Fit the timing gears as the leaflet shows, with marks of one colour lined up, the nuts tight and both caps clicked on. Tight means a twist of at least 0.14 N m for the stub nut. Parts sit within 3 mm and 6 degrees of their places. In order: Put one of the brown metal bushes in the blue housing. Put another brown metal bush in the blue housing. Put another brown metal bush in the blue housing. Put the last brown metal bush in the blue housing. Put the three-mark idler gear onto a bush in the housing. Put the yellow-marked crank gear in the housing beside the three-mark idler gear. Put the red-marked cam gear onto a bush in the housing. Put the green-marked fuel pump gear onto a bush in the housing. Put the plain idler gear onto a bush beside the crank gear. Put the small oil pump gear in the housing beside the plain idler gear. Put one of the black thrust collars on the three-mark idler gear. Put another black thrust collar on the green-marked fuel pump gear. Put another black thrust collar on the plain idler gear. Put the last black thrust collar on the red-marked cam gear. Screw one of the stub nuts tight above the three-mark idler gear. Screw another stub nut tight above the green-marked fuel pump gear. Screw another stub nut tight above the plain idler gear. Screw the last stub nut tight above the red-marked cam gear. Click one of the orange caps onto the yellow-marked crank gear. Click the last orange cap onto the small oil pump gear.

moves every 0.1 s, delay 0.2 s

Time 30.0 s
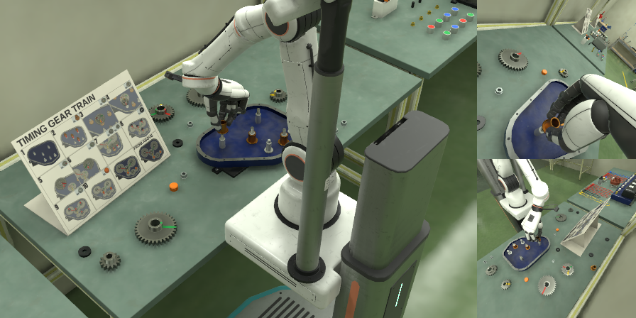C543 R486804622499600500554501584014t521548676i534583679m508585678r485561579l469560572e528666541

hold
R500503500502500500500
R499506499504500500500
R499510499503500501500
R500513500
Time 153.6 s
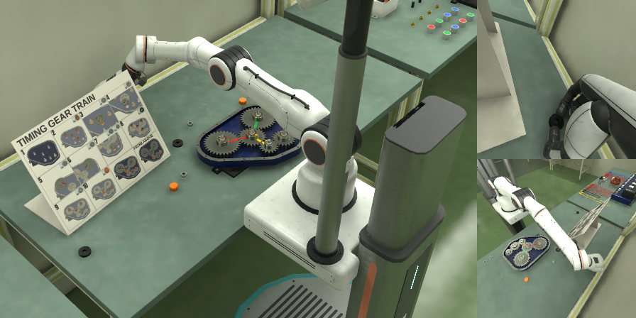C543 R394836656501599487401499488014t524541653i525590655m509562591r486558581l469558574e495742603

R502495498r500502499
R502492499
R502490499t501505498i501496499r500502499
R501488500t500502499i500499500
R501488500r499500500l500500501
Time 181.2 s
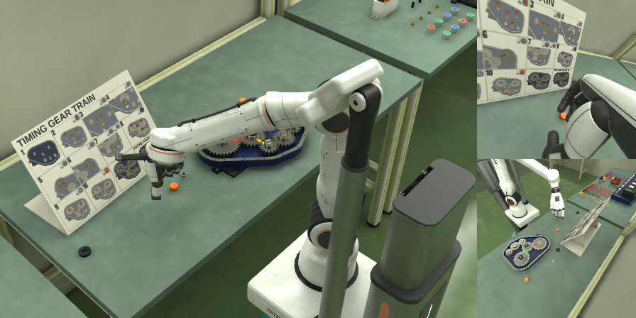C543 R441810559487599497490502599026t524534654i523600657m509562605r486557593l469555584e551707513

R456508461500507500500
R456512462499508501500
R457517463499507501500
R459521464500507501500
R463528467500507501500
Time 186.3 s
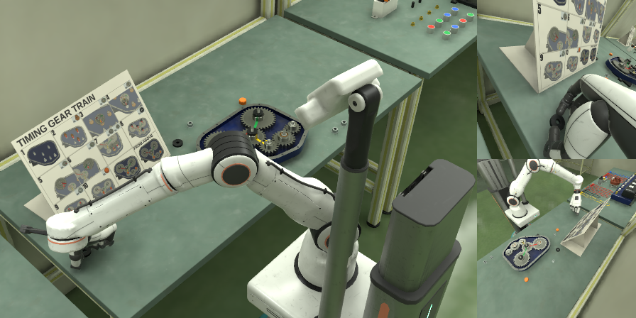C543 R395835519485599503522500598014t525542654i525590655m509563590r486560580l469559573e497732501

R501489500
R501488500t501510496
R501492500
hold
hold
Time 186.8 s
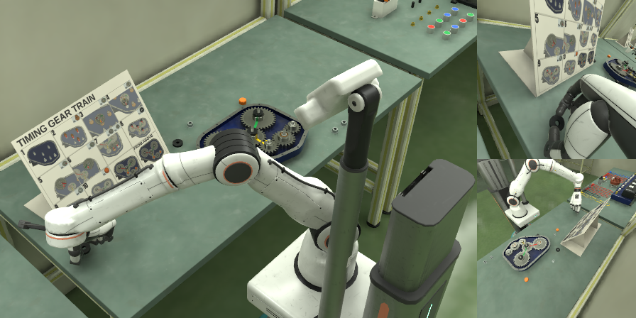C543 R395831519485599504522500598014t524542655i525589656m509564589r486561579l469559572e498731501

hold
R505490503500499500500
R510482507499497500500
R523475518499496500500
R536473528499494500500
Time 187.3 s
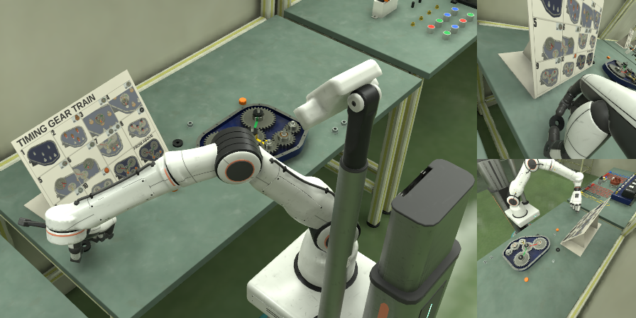C543 R396828520485599503521500598014t524542655i525589656m509564589r486561579l469559572e499730501

R544476533499494500500
R548481536499494500500
R549485537499493499500
R548487537499494499500
R548489537500494499500
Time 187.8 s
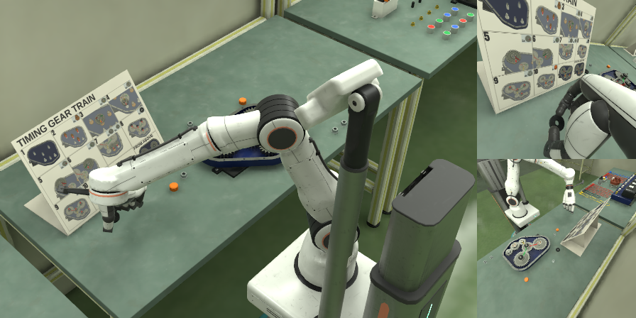C543 R414817535484599500511502599013t524542655i525589656m509564589r486561579l469559572e522714509

R549490537500494499500
R548491537500494499500
R548492537500494499500
R549493538500494499500
R549493538500494499500
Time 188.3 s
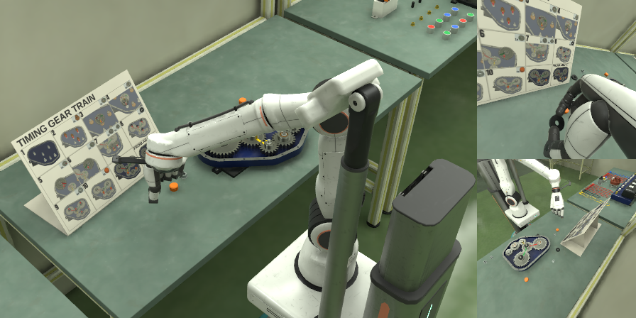C543 R440811555485599495497504600013t524542655i525589656m509564589r486561579l469559572e551706513

R548493537500494499500
R548494537500494499500
R548495538500495499500
R548496538500495499500
R548497537500494499500
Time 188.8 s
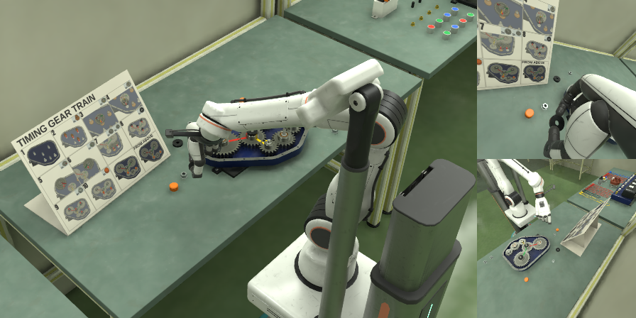C543 R470808578486599491483507598013t524542655i525589656m509564589r486561579l469559572e573708505

R547497537500494499500
R545498536500495499500
R543498535501495499500
R543499534501495498500t501511495
R544500535500494498500
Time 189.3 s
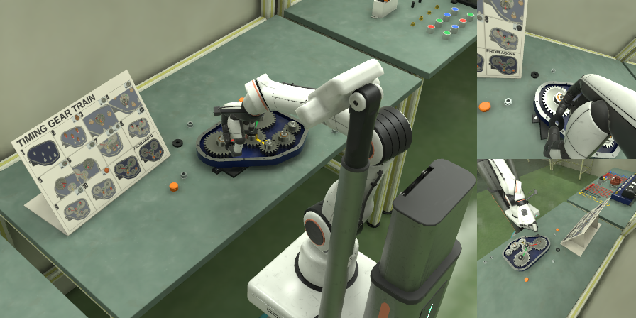C543 R495806598488599488472508596013t524542655i525589656m509564589r486561579l469559572e572709493

R545502536500494498500
R547504537500494499500
R547506537500494499500
R544508535500494498500
R534511526500495498500
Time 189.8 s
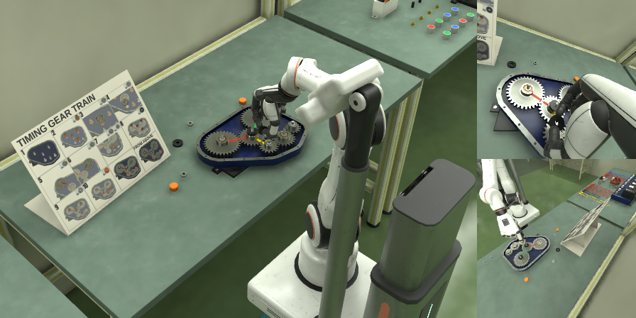C543 R521808618491599486461509592013t524542655i525589656m509564589r486561579l469559572e561707500

R523513517500497499500
R512511509500498499500
R506507504
hold
R500500499501500499500
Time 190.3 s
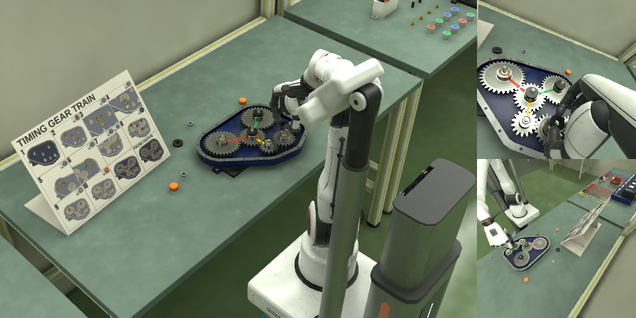C543 R535814629493598484455511588013t524542655i525589656m509564589r486561579l469559572e559706516

hold
hold
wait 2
R499500499
hold
hold
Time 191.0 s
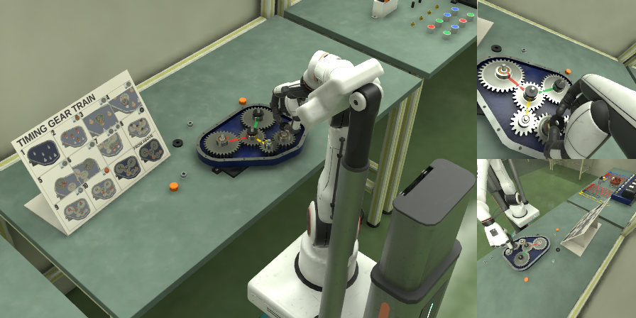C543 R535814629494599485455511588013t524542655i525589656m509564589r486561579l469559572e559706516

Ri501494499
hold
hold
R500499499501500499500
R501499498
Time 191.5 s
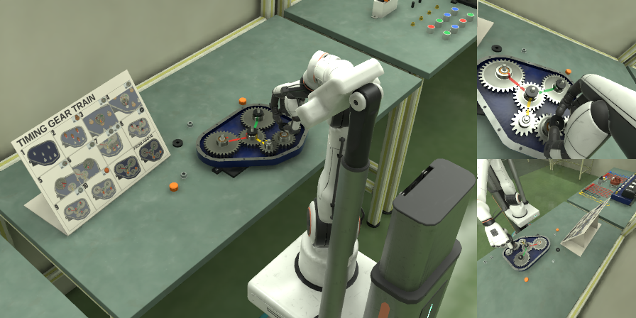C543 R535814629494599485455511588013t524542655i525589657m509564589r486561579l469559572e559706516

R500501498
R500503499
R500504500
R500505500
R500508500
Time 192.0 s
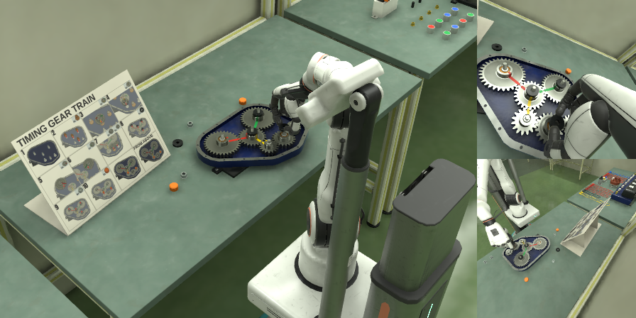C543 R535815628495599485455511589013t524542655i525590657m509564589r486561579l469559572e559706516

R500511500
R500510500
R500508500
R500505500
hold
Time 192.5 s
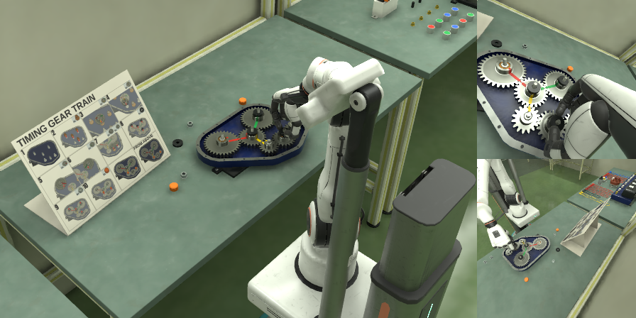C543 R535819628495599485455511589014t524542655i525590657m509564589r486561579l469559572e559706518

hold
R500501499t501505498i501496499
Rt500499500i500499500
R500500499i500501500
R500498499t500498500i500502500
R500493500t500498500i500503500
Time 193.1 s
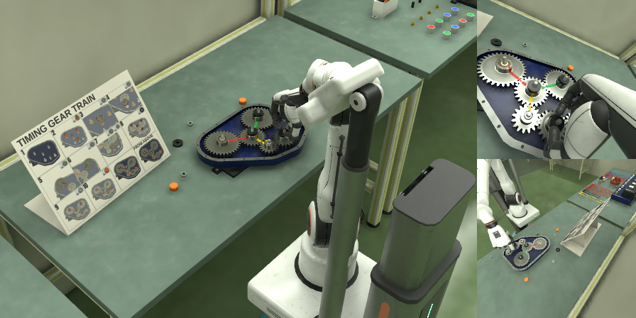C543 R535820628494599486455510589014t524541655i525589657m509564589r486561579l469559572e559706518

R496488500t500497500i500503500
R478484501501500500500t499493500i499508500m500498506r500498505l500500503
R457483501501500501500t499495500m500497510l500499505
R446486502502500501500i499505500m500498512r500496506l501496506
R442490503502500501500m500500509r500498507l501497507
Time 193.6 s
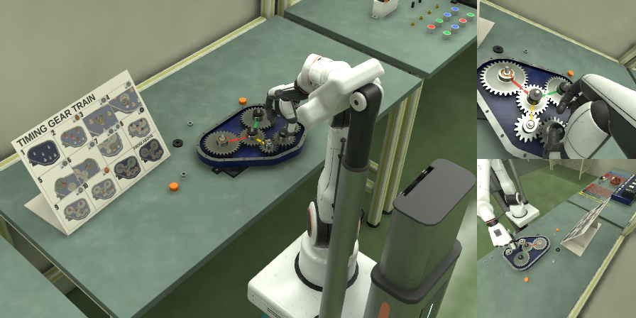C543 R531816629494599486455510589021t524537655i525594657m509564590r486560580l469559573e559706516

R440493502502500502500m500500506r500499506l500500504
R440494503502500503500m500500504r500501505l500501504
R441496503502500503500r500500503l501500503
R441497503r500500503l501500502
R441498502502500503500l501499501
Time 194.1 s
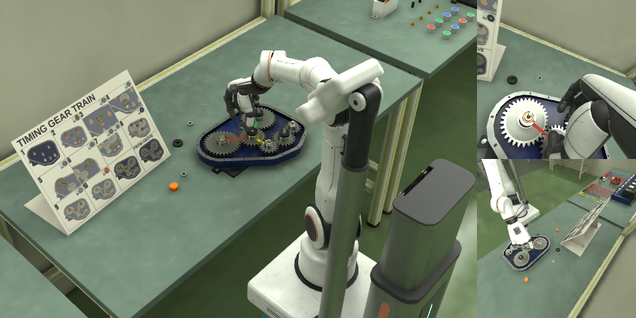C543 R496810630492599489455507589025t523534655i524599657m509561605r486557591l469557582e556707520

R440500502503500503500l500499501
R442505502
R445513502502500503500
R454528502502500503500
R467538501502500503500
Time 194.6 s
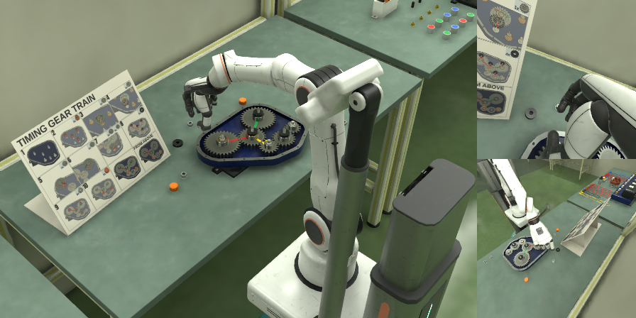C543 R463812632490599491454503589025t523534655i524599657m509562605r486557594l470555585e546709530

R481537500502500503500
R493528500
R499518500
R501510500
R501503500501500501500
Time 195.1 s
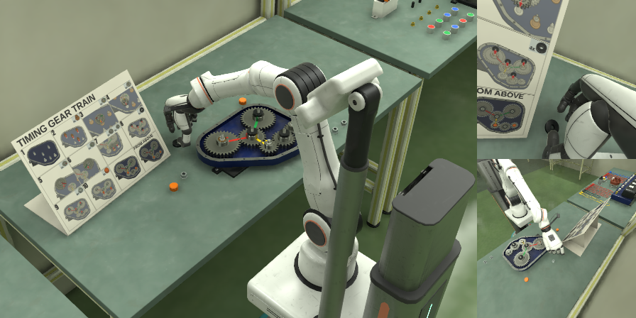C543 R449829632488599493454501589025t523534655i524599657m509562605r486557594l470555585e535714540

R502501500
hold
hold
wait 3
R502499499
hold
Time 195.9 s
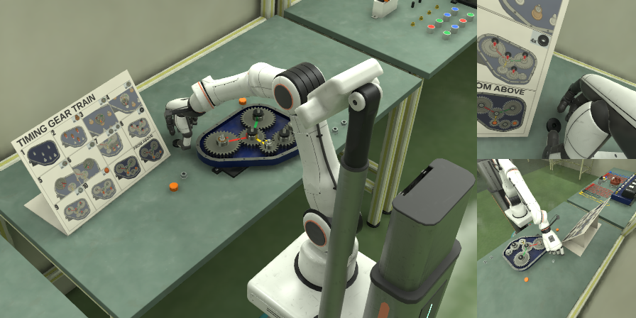C543 R449831632487599494454499589025t523534655i524599657m509562605r486557594l470555585e535714541

hold
hold
R501503500
R501507500
R501508500
R501507499
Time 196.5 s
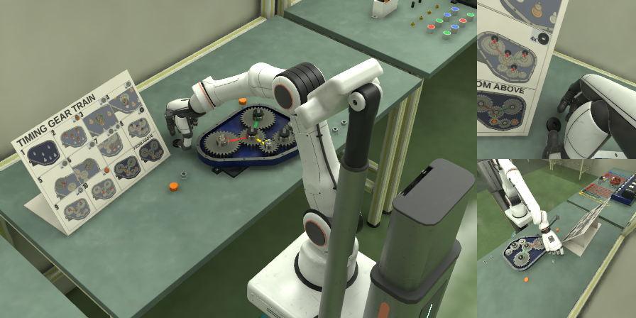C543 R450832632487599494454499589025t523534655i524599657m509562605r486557594l470555585e535714541

R501508499
R500509499
R501507499
hold
Ri499501501
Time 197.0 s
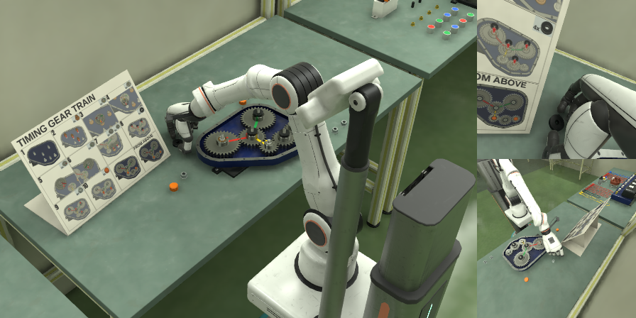C543 R450835632487599494454499589025t523534654i524598656m509562605r486557594l470555585e534715542

R501506499500500500500
Rt500500502
Ri499502501
Rt501504502i500499501
Rt501506501i500496501
Rt501505501
R501507499i500496501
Rt500501501i500496501
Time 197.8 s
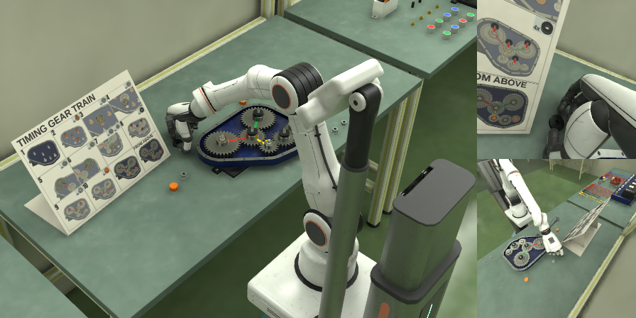C543 R450835633486599495454499589020t524538654i524596656m509562605r486557594l470555585e534715542

Rt500501501i500496501
Rt500502501i500496501
Rt500503501i500496501
Rt500498501i500501501
Rt500501500i500498499m500500499r500500499l501501499
Rt500505499i501495498m500500495r500500496l501501496
Rt500507499i501493498
Rm500500495r500500496l501501496
